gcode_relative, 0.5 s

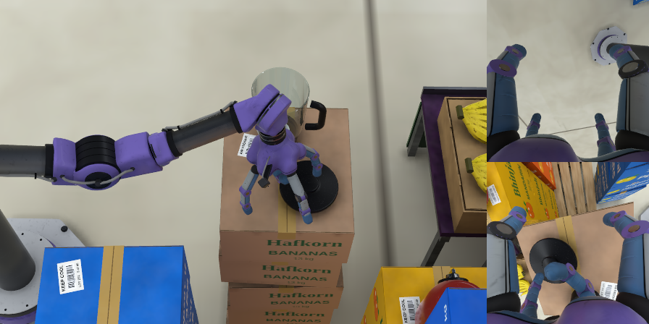R 754 -546 1026, 2 -28 -96, -7 96 -28, 64, tips 0 -110 179, 97 0 179, 0 -26 114, -97 0 179. L 444 406 1194, 0 0 -100, 0 -100 0, 195, tips 0 110 179, 110 0 179, 0 -110 179, -110 0 179. Camera 306 -1282 2646, 21 45 -87, 89 -45 -1

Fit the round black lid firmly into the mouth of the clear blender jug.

T1 G91 G1 X34.0 Y-5.0 Z2.2 A-0.1 B-0.4 C22.1 S64.6
